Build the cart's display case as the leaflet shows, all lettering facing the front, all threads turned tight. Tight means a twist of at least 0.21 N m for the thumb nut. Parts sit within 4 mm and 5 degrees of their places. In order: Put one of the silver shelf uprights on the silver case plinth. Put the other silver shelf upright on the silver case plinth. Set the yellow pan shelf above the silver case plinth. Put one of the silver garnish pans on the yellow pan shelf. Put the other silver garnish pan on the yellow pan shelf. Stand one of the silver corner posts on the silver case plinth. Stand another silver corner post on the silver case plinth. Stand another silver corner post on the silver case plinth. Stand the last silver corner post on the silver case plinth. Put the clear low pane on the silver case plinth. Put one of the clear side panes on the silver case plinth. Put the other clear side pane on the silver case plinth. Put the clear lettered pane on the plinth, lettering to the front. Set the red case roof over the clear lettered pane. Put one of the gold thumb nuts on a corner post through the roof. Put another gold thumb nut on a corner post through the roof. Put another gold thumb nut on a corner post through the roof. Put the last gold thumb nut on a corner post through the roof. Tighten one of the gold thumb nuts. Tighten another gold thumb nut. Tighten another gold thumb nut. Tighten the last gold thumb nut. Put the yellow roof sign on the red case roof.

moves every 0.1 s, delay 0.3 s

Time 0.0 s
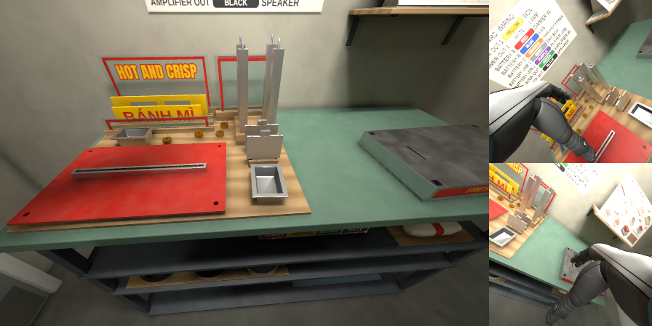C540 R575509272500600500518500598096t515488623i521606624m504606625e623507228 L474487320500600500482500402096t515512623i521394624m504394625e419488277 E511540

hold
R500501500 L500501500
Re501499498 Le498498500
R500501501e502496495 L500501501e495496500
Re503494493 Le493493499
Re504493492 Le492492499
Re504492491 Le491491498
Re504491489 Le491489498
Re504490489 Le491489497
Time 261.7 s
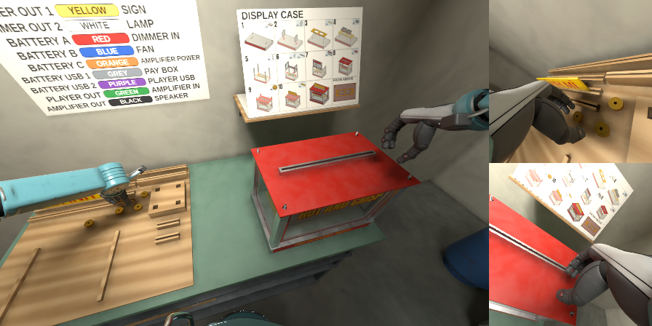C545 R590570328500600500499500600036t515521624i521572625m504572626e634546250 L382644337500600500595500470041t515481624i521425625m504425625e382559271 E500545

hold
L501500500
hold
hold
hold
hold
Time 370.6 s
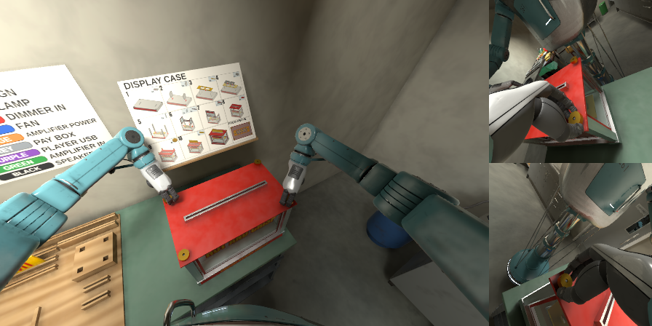C545 R539630333500600500445499416025t515524625i521567626m505562626e581575295 L433630333501600500417501556022t516474624i521436626m504439625e400577282 E500545

R500500500500547500500i500492498
R500500500500554500500t503513497i500491497m500496498
R500500500500555500500t503514497m500495498e542511465
R500500500500555500500t503516496i499490497
R500500500501555500500
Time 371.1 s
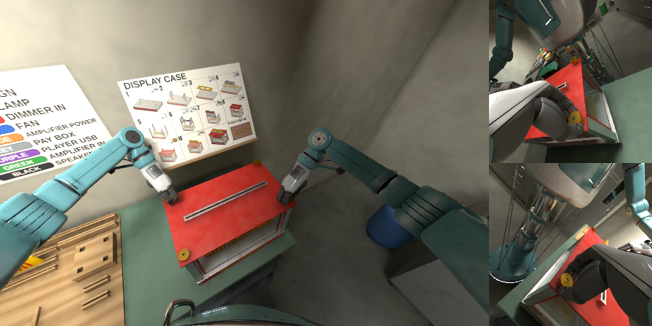C545 R539631334500600500412500452022t514527624i521565626m504563626e590578289 L433630333501600500417501556022t516474624i521436626m504439625e400577282 E500545

R500500500501554500500e521512469
R500500500500553501500t504515496e509518472
R500500500500553501500
R499500500500553500500
R499500500501555500500t507515496
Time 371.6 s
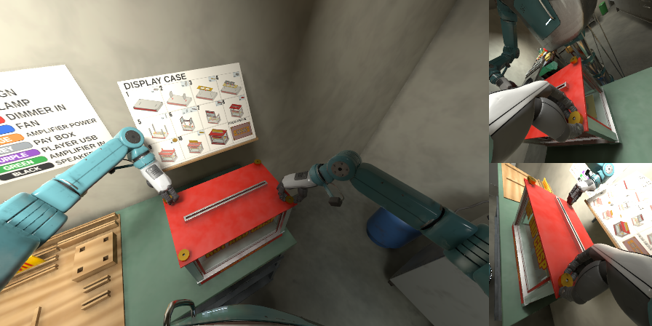C545 R539631334501600500412501548021t513527624i521565625m504563625e608584272 L433630333501600500417501556022t516474624i521436626m504439625e400577282 E500545

R500500500501556500500
R500499500500556500500t511515496i499490497
R499499500500550500500
R497499499500530500500t513515497
hold
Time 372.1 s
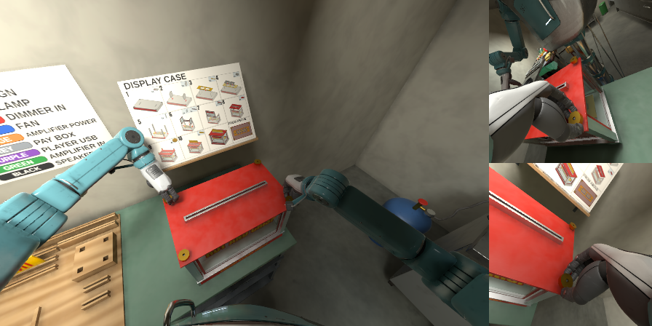C545 R540631334500600500492500600020t509528624i522565625m504562625e600596265 L433630333501600500417501556022t516474624i521436626m504439626e400577282 E500545

R498500500
hold
Rt508510498i499493498m500498499 Lt496491498i500508498m501504498
R498500500500501499500t502502500i500498500m500499500 L498500500500501501500t499498500i500502500m500501500
R498500501t500499500i500501500m500501500 Lt500501500i500499500m500499500
R497500501499500500500t500499500i500502500m500502500 L498500499500499501500t500501500i500499500m500498500
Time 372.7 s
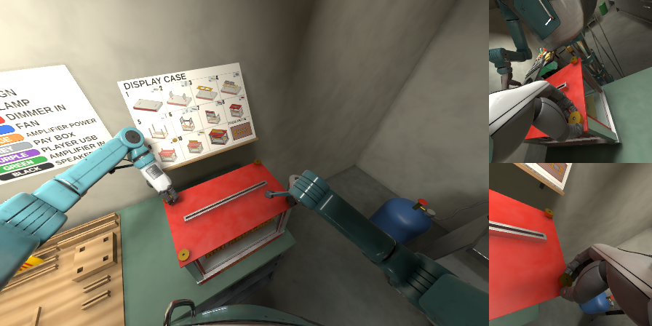C545 R540631334499600501527500596020t510528624i522565625m504562625e588603266 L433630333501600500417501556022t516474624i521436626m504439626e400577282 E500545

R497500500499492500500t501498500i500502500m500502500 L498500499500492501500t500502500i500498500m500498500
R498501500499472499500t502498500i500503500m500503500 L498501500501472501500t500502500i500498500m500498500
R499501500500454499500t503495500i500506500m500508500 L499501501501454501500t500505500i500493499m500493499e468507465
R500500499500446500500t505495500i499505500m500508500 L499500500501446500500t499503500m501491499
R500499499500451501500t505497500i499503500m500506500 L500499501500450499500t499501500m501492498
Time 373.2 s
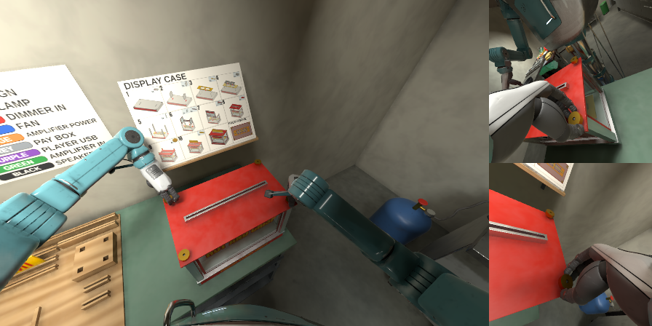C545 R539630334500600500524500597025t508525624i522567626m504564625e589602266 L433630333501600500415501553026t516476624i521434626m504436626e400577281 E500545

R501499501500472501500t503500500m500502500 L501499501500470499500i500499500m500497500
R501500501500491501500 Lt500499500m500501500
hold
Rt501504500i500495500m500496500 Lt500495500i500503500m500502500
Rt501505500i500494500m500495500 Li500505500m500504500
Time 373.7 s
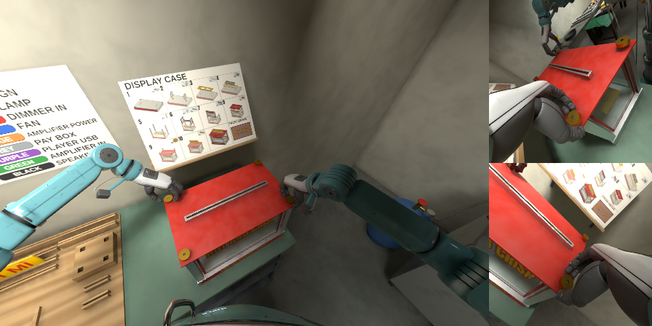C545 R539630334500600501450500586037t514520624i521572626m504572625e606592266 L433630333500600500402500479037t515479624i521427625m504426625e386580265 E500545

Rt501505500i500494500 Lt500495500m500504500
Rt500501500i500494500m500495500 Lt500496500i500505500m500504500
Rt500499500i500494500m500495500 Lt500496500i499500500m500504500
Ri500499500m500495500 Lt500501500i500499500m500504500
Rm500495500 Lm500504500
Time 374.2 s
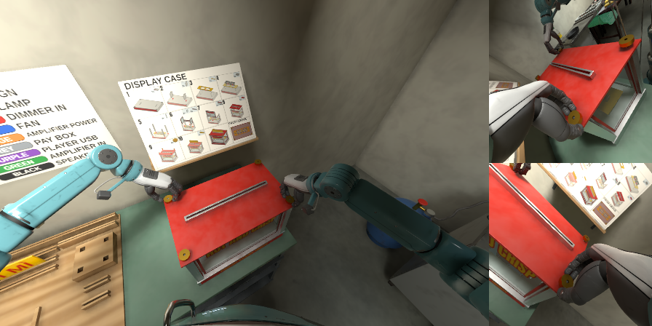C545 R539631334500600500449500586028t515524624i521567626m504568625e606591265 L433630333500600500402500478028t515474624i521431625m504430625e386580264 E500545

R500500500m500498500 Lt500497500i500503500m499500500
Rt501509498i500491498m500498499 Lt501486497i500510498m500503499
Rt502520495i499484495m500495497 Lt502479494i499513496m500505497
Rt503529491i499479493m500491496 Lt501482495
Rt502524493i499483494m500493497 Lt502481494i499513496m501506498
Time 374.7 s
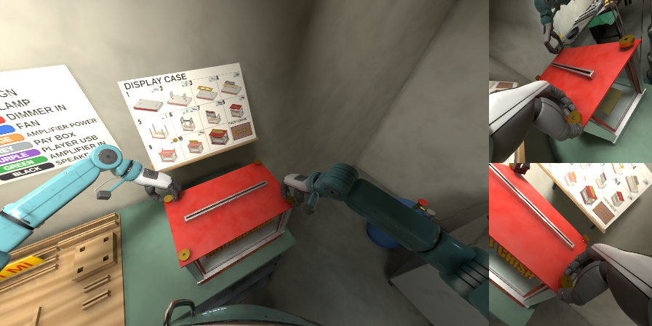C545 R539631334500600500449500586026t515523624i521565626m504563626e606591265 L433630333500600500402500478025t515473625i521432626m504434625e386580264 E500545

R500500500500505500500t502520495i499486495m500495498 L500500500500504500500
R500500500500520500500 L500500501500518500500
R500500500500533500500 L500500501500531500500m500506498
R500500500500539500500m501494497 L500500500500537500500
R500500500500541499500t505520494m501493497 L501500499500538500500t498480493i500515496
R501500501500541499500t508523493i498486495m501491497 L501500499500539500500t495478492i500517495m501506498
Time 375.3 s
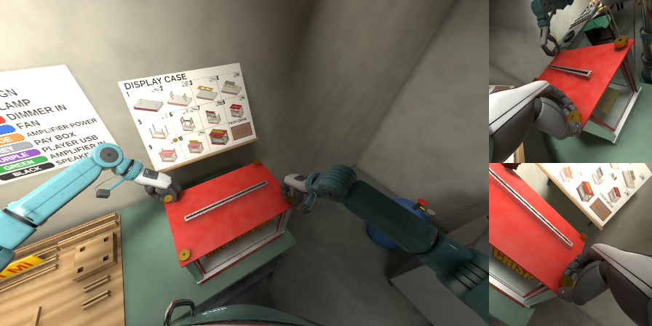C545 R539631334500600500460500592022t514525624i522562626m504563625e604594265 L433630333500600500401500489022t516470624i521433625m504435625e388580267 E500545

R502500500500536500500t510525492i498485494m500489496 L501500499500534500500t493476491i500519494
R502500500500522500500t512527491i498484494m500488495 L501499500500520501500t492476491m501508497
Rt513527491 L501499501500507501500
R503500499t507525491m501487494 Lt490477491
Ri499487494
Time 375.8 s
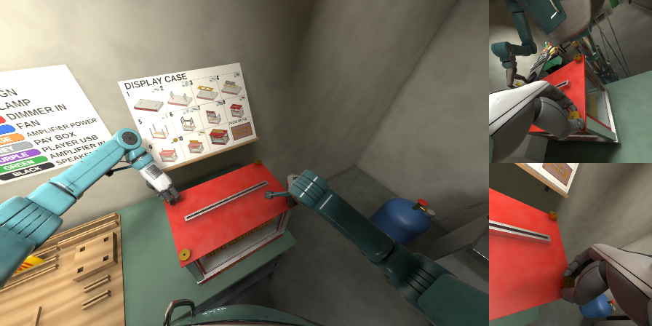C545 R539631334499600500529500596021t508527623i522560625m504565625e587603266 L433630333501600500415501553018t523468624i522435625m503435625e400577281 E500545

Rt499520492i499487494m501486494 Lt488478490
Rt498512496i499491497m500491497 Lt495486495i499511497m501506498
R505499497t499503500i500498500m500498500 L501500500501501500500t498497499i500503499m500502499
R506500497t499499500i500501500m500501500 Lt500501500i500499500m500499500
Rt499499500i500501500m500501500 L500500499501499501500t499502500i500499500m500498500
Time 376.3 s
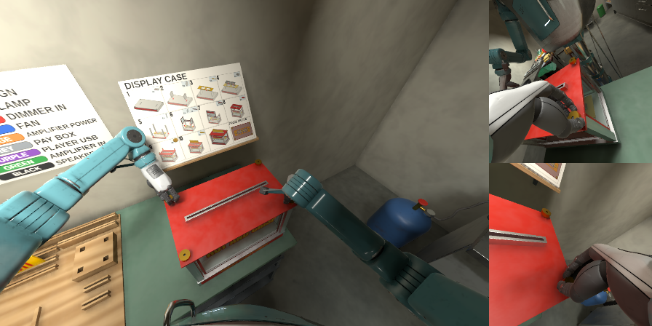C545 R538631334499600500536500593013t522533623i521557624m504564625e585604266 L433630333500600499418501558017t523467624i522435625m503435625e402577282 E500545

R505500498499492499500t499498499i499501499m500502499e513495500 L500500499500492501500t498502500i500499500m500497500
R505500499500472499500t499497500i499501500m500502500e532488497 L501500500500472500500t498503500i500498500m500497500
R504501499500454499500t497492501i499509500m500506500e546480494 L501500500500455500500t497507501i500495500m501495500e468507467
R503500498500445500500t492491501i499511500m500505500 L500499500500447500500t494508501i499494500
R502499499500450501500t490491501i499512500m500503500 L500499500500452499500t494506501
